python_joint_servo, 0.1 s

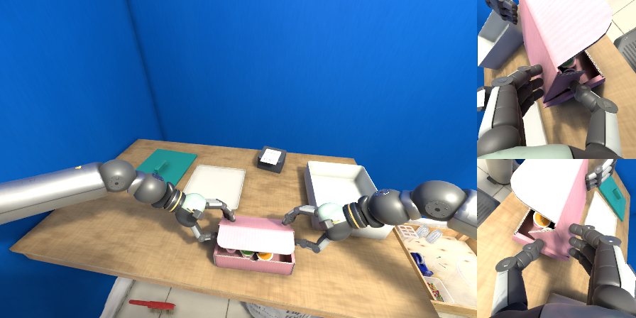R joints 80 62 -86 118 -44 17 108, 487 -89 131, 7 75 -66, 72 42 55, 41, tips 0 -30 145, 23 29 147, 0 29 147, -23 28 147. L joints 80 68 -89 121 -41 14 108, 479 121 118, 13 -73 -67, -75 37 -55, 42, tips 0 31 145, 23 -30 147, 0 -29 147, -23 -29 147. Torso joints 732. Base. Camera 141 15 615, 80 13 -59, 17 -99 0
right.servo_j([1.401, 1.078, -1.508, 2.053, -0.772, 0.296, 1.882])
right.gripper.move(0.041)
right.move_thumb(0.000, -0.030, 0.145)
right.move_index(0.023, 0.029, 0.147)
right.move_middle(0.000, 0.029, 0.147)
right.move_ring(-0.023, 0.028, 0.147)
left.servo_j([1.397, 1.184, -1.555, 2.115, -0.723, 0.248, 1.884])
left.gripper.move(0.042)
left.move_thumb(0.000, 0.031, 0.145)
left.move_index(0.023, -0.030, 0.147)
left.move_middle(0.000, -0.029, 0.147)
left.move_ring(-0.023, -0.029, 0.147)
torso.move(0.732)
base.move(0.000, 0.000, 0.000)

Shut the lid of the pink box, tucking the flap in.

right.servo_j([1.463, 1.069, -1.479, 2.011, -0.891, 0.447, 1.968])
right.gripper.move(0.040)
right.move_index(0.023, 0.028, 0.147)
left.servo_j([1.398, 1.179, -1.557, 2.110, -0.729, 0.251, 1.884])
left.gripper.move(0.040)
left.move_thumb(0.000, 0.030, 0.144)
left.move_index(0.023, -0.025, 0.146)
left.move_middle(0.000, -0.029, 0.146)
left.move_ring(-0.023, -0.028, 0.147)
